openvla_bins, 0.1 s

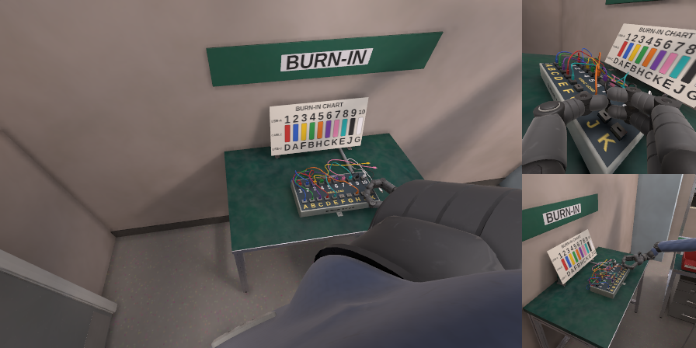R 469 66 1063, -80 -35 49, 56 -74 38, 0, tips 0 -13 159, 15 6 158, -15 9 159. Base. Head -35 50. Camera 954, -1 -64 -77

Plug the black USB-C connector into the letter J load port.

128 128 128 128 126 127 0 128 128 128 128 128 128 128 128 128 128 128 128 128 128
